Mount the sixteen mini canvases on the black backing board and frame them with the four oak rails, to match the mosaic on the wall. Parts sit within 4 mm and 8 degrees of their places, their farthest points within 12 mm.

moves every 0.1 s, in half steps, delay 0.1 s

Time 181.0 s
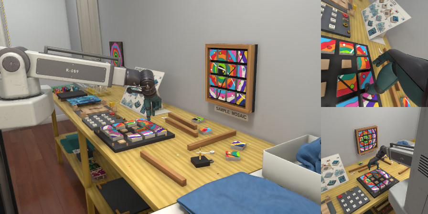C515 R492601568500600500514500599063t515509622i523587623m507586623r492531578l482532570e468546532

B519436500
B518439500
B517442500
B515447500
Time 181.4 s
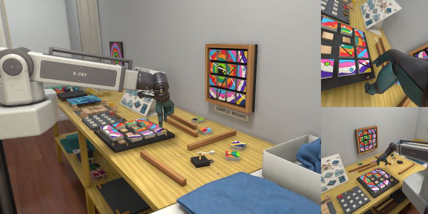C515 R506601544500600500514500599063t515509622i523587623m507586623r492531578l482532570e482546508

B514452500
B512457500
B511463500
B509469500
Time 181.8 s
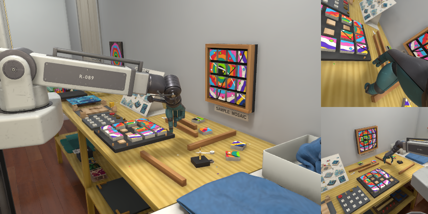C515 R515601528500600500514500599063t515509622i523587623m507586623r492531578l482532570e490546494

B507475500
B505482500
B503489500
hold
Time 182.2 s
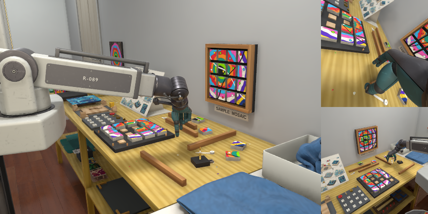C515 R520601519500600500514500599063t515509622i523587623m507586623r492531578l482532570e496546484

hold
hold
R508500529499506498500
R517500559499514496500
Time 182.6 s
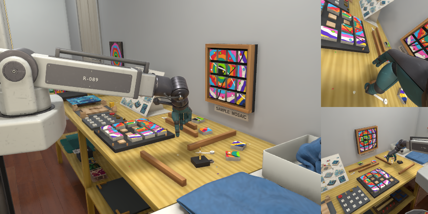C515 R520601520500600500515500599063t515509622i523587623m507586623r492531578l482532570e496546483

R521500585500520493500
R523500599500524493500
R526500606499524491500
R529500607499524491500
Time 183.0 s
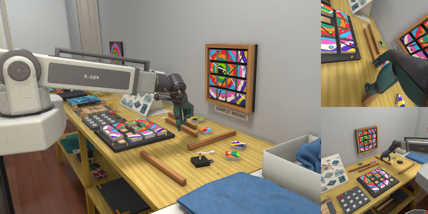C515 R524601539504600498530501595063t515509622i523587623m507586623r492531578l482532570e496546498

R527498608499526491500
R527498608499526491500
R526500609499524491500
R526500609497524492500
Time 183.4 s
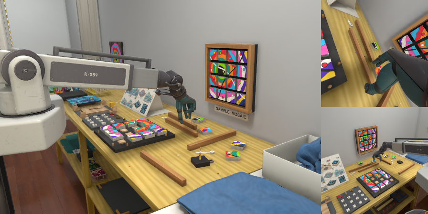C515 R530601562510599494547501588063t515509622i523587623m507586623r492531578l482532570e496546520

R528500610497526492500
R528500610497526492500
R527500608497524492500
R526502606495524493500
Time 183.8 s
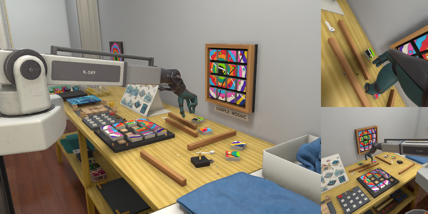C515 R536601588513598488564501577063t515509622i523587623m507586623r492531578l482532570e497547552

R525518598495522493500
R523536584497518495500
R515544553498512497500
R508542526500506497500
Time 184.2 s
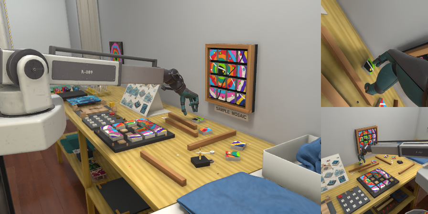C515 R540606605514598483574501568063t515509622i523587623m507586623r492531578l482532570e499551570

R502526506
hold
R500500497500500500500
R502500499
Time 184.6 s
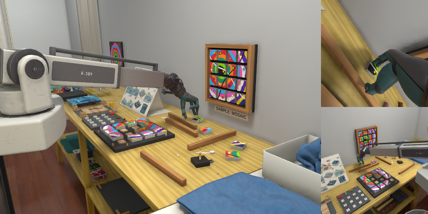C515 R541611607515597483575500566063t515509622i523587623m507586623r492531578l482532570e499557574

R504500502
R519504506500502500500
R534512513
R536518516
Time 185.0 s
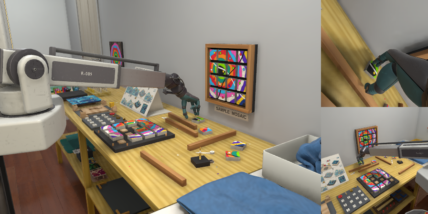C515 R543612608515597483575500566063t515509622i523587623m507586623r492531578l482532570e501557575

R529520514
R521522509
R513520505
R507514503
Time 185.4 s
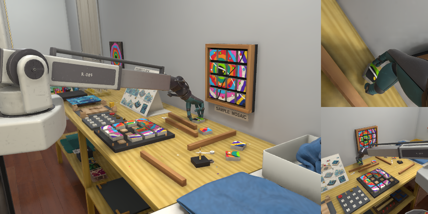C515 R549617611515597482575500566063t515509622i523587623m507586623r492531578l482532570e507562579

R503508500
R502502499
hold
hold
hold
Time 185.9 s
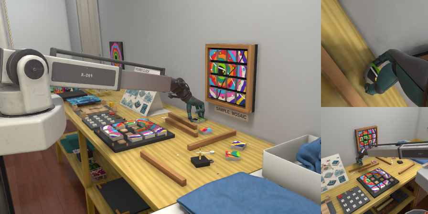C515 R549618611515597483575500566063t515509622i523587623m507586623r492531578l482532570e507563580

hold
R500498497
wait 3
Rt500504500i500501500m500496500
Rt500505500i500499500m500495500
Rt500505500m500495500
Ri500498500m500494500
Ri500497500m500494500
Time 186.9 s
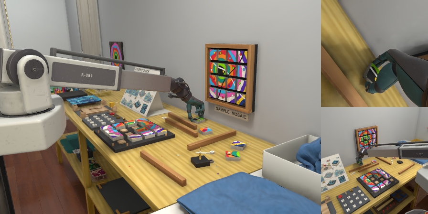C515 R549618611515597483575500566056t515513622i523586623m506582623r492531578l482532570e507563579

Rt500501500m500494500
Rt500498500i500498500m500499500
Rt500497500i500498500
hold
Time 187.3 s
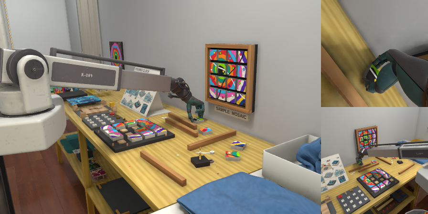C515 R549618611515597483575500566053t515513622i523583623m506577624r492531578l482532570e507563579

Ri500498500
hold
Ri500498500
hold
hold
Ri500499500
hold
hold
Ri500498500
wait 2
Ri500498500
Ri500495500
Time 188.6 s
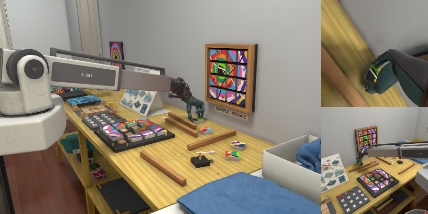C515 R549618611515597483575500566052t515511622i523578623m506578623r492531578l482532570e507563579

Ri500493500
Ri500492500
Rt500507499i500496499m500496499r500500499
Rt501518498i500493499m500491498r500499497l501500497
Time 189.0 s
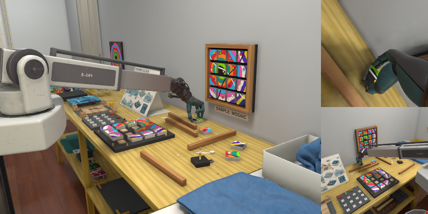C515 R549618611515597483575500566051t515510622i523573623m506578623r492531578l482532570e507563579

Rt502527495i499488498m499487497r500499496l502499496
Rt502526494i498484497r500499496
Rt502527493i498482496m499486496r500499496l502499496
Rr500499496l501499496
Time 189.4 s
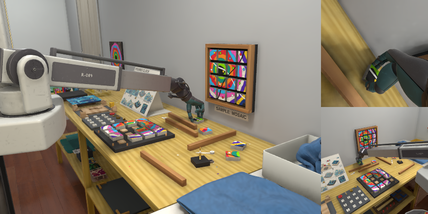C515 R549618611515597483575500566046t515513622i524574623m506575623r492530575l483531567e507563579

Ri498482497r500499496l501499496
Rr500499496l501499496
Rr500499496l501500497
R494488492r500499496
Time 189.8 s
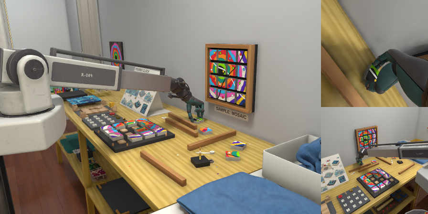C515 R549618611515597483575500566046t515514622i523574623m506575623r492529571l484530561e507563579

R481466484r500499496l500500498
R465446478
R454432473r500500496l500501499
R442434470501502502500
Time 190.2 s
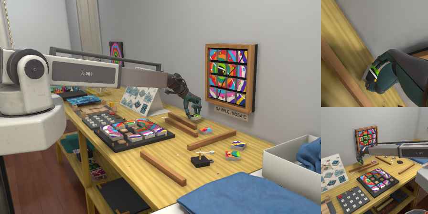C515 R544610608515597483575500566046t515514622i523574623m506575623r492528567l484530558e503557576

R428444470501506502500
R415464469498508501500
R408482467498508501500
R404496467500508500500r499501498l500500499
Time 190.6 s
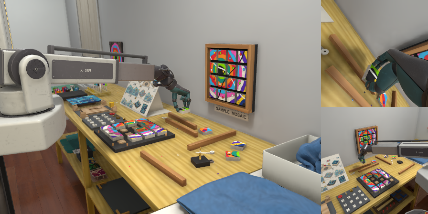C515 R527599601514597483578500562046t515514622i523574623m506575623r492528566l483531557e488547570

R403500466500508500500
R403502466500508503500
R403500466500506503500
R403500466498506501500
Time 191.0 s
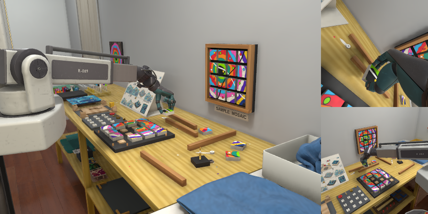C515 R505599594513598482582500558046t515514622i523574623m506575623r492529565l483531556e468546563

R404500465498508501500
R404500465500508503500
R403500466500508503500
R409508468498508501500
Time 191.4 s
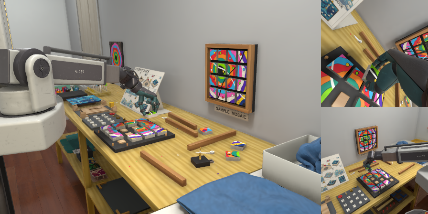C515 R484599587512598482585500553046t515514622i523574623m506575623r492529565l483531556e449545556

R419522472498508501500
R439534479
R466540487500502503500
R489532495
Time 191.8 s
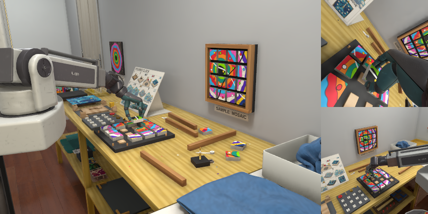C515 R468604581511597481587500550046t515514622i523574623m506575623r492529565l483531556e434549550

R499516498
R502502499
hold
hold
hold
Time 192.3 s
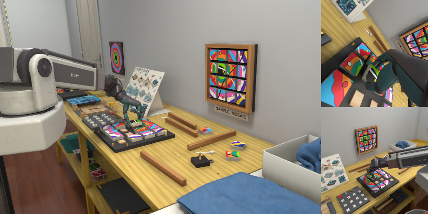C515 R467608581510598481587501549046t515514622i523574623m506575623r492529565l483531556e432552550

hold
R504500499
hold
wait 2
R502508499502500499500
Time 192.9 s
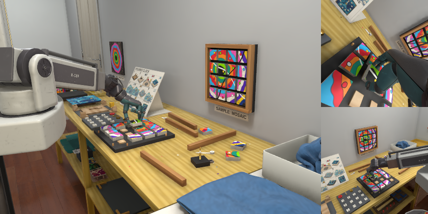C515 R467608581510598481587501549046t515514622i523574623m506575623r492529565l483531556e433552550

R501516502
R501516502
R502514499500498500500
R503512498
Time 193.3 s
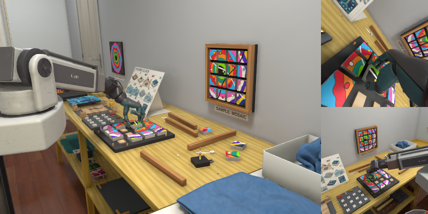C515 R467611582511598481587500549046t515514622i523574623m506575623r492529565l483531556e432554550

R503510498500500500500
R502506499
R502504499
hold
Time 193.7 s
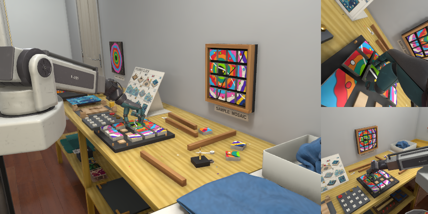C515 R467612581511598481587500550046t515514622i523574623m506575623r492529565l483531556e432556550

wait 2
Rt501514498i499491499m500493499r500500499
R502500499t500501500i500501500m500501500r500499500
Rt500499500r499500500
R503498498r500501500
R503494498t500499500i500501500m500501500r500501500
R502490499
R502480499t500496500i500505500m500505500l500500501
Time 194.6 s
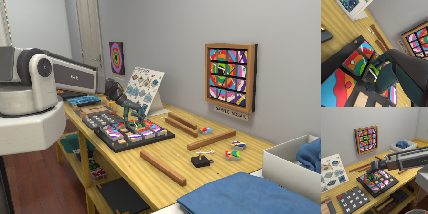C515 R467612581511598481587500550051t515511623i524576623m506577623r492529565l483531556e432555550

R504472499502500499500t500493499i500509499m500508500r500500505l499501505
R519474499513500501500t500492499i500512499m500510500r500499506l500499507
R534484500524500503500t500496500r500502509l500500507
R546494502532498504500t500501500i500504500r500501504l500500505
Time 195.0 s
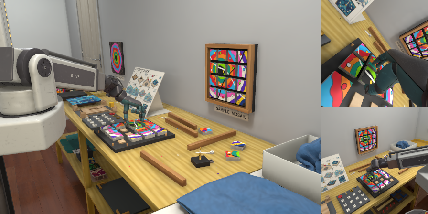C515 R470607582511599487587497550067t515504622i524587623m506586623r492529570l482531561e435552546

R547502501532498504500t500503500r500501503
R530510501521498502500r499501504l500502507
R512514499i500499500
R502518499l500501504
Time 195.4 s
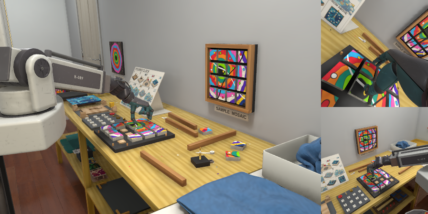C515 R477608583509600505586490550067t515506622i524589623m506588623r492530575l482531566e441554541

R502522499l500500502
R502522499l500500501
R503524498
R504524499500502497500
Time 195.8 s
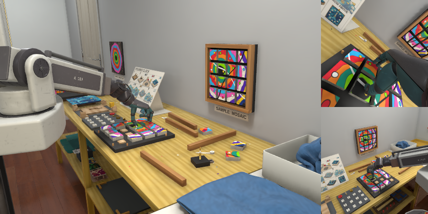C515 R477610583508600505586491550065t515508622i524588623m506588623r491531578l482532570e441556541

hold
hold
Rt501497501
R504518499t501495502i500502500m500502500
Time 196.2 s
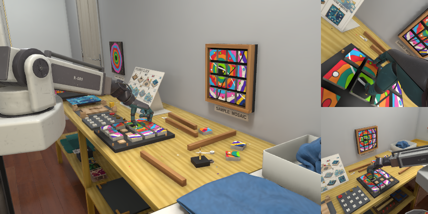C515 R476610583506600505586492550064t514509621i524588623m506588623r491531578l482532570e442556541

R507494500t501493502i500503500m500504500
R515466497t501492502
R542448490502502496500t500495500
R573448483500504500500t500501499
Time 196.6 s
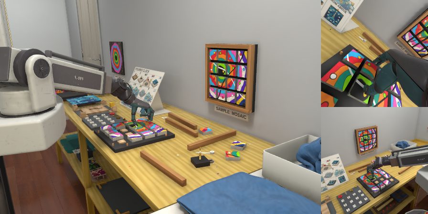C515 R478608583508600505586491549073t515502623i524591623m506591623r491531578l482532570e442553541

R597470478498506501500
R606490477498508501500
R609498477500508503500
R609500477500506503500
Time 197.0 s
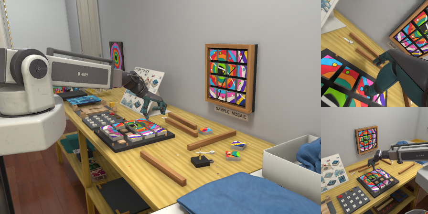C515 R496601579506600504589493546073t516503622i524591623m506592623r491531578l482532570e457548540

R609500477498506501500
R609500477498508501500
R608500476498508504500
R609500474498506504500
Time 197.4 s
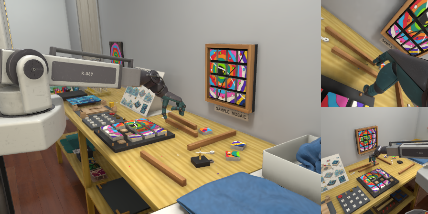C515 R520601574504600502591495542073t516503622i524591623m506592623r491531578l482532570e478547539

R610500476498506501500
R606504477498508501500
R595520479500508503500
R582534481500506503500
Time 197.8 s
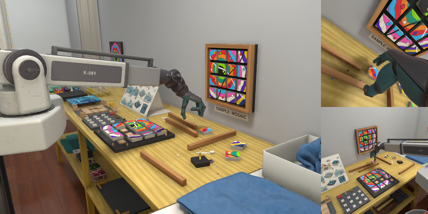C515 R545601569501600501593499536073t516503622i524591623m506592623r491531578l482532570e504548538

R555542488
R529542492
R510526498
hold
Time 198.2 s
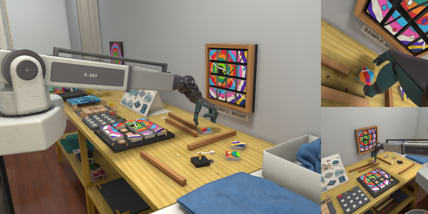C515 R555610567500600500594500535073t516504622i524591623m506592623r491531578l482532570e511555538

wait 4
R500500497
hold
hold
hold
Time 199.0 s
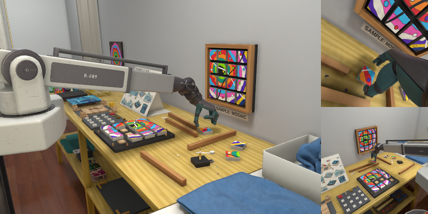C515 R555610567500600500594500535073t516504622i524591623m506592623r491531578l482532570e511555538

R500512500t499504500i500497501m500497500
R500526500t499505500i500495501m500495500
R500530500
R500526500t500503500m500495500
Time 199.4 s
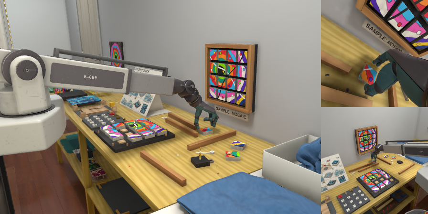C515 R555614567500600500594500535066t515507622i524587623m506588623r491531578l482532570e511558538

R500522497t500502500m500495500
R500516497t500502500m500495500
R502508499t500502500i500504500m500495500
Rt500503500m500495500
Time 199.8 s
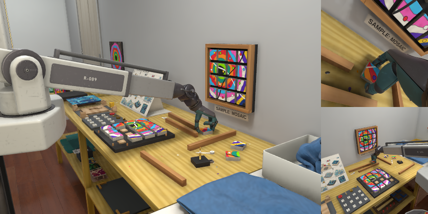C515 R555618567500600500594500535059t515510622i524586623m506583623r491531578l482532570e511562538

Rt500503500m500495500
Rt500504500i500502500m500494500
Rm500494500
Rt500499500m500499500
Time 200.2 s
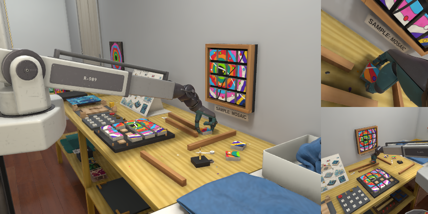C515 R555618567500600500594500535056t515513622i524590623m506577623r491531578l482532570e511562538

Rt500509499i500496501m500496499r500500498l501500499
Rt501519496i499491501m500491497r501499496l501499497
Rt502525494i499488501m500487496l502499496
Rt501521496m500486496r500499496l502499496
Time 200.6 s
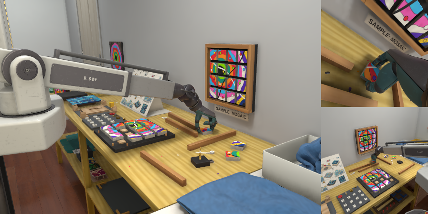C515 R555618567500600500594500535050t516517622i523584623m506578623r491531576l482531568e511562538

Ri500493500m500482495r500499496l502500496
Rt500519496m500481495r500499496l501499496
Rt500520495r500499496l501499496
R502496499t500521494i500496500r500499496l500499496
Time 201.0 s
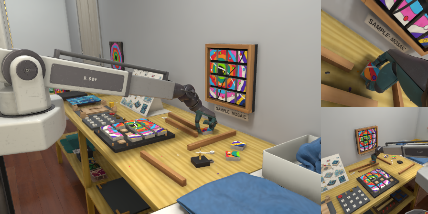C515 R555618567500600500594500535047t516517622i523580624m506577623r492529572l484530563e511562538

R502474499r500499496
R499446498500502500500r500499496
R483426500498508501500r500499496l500501499
R461420500498518501500
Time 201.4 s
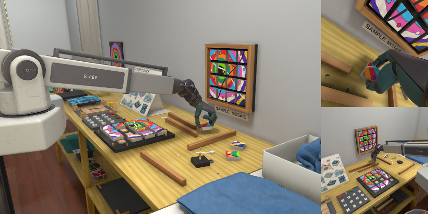C515 R554610567500600500594500533047t516517622i523580624m506577623r492528568l484530559e511557538

R441438500500526500500
R427466500500532500500t499521495r500500497l500501499
R420488500500536500500
R417496497500538500500
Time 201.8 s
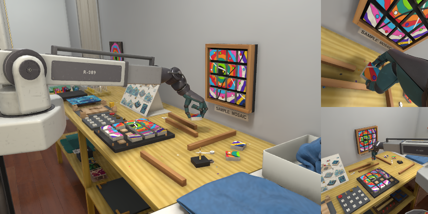C515 R541599567500600500599500514047t516517622i523580624m506577623r492528566l483531557e498546541

R416500495500538500500
R415502494498536501500r500501498
R414502492498536501500
R411502489498538501500
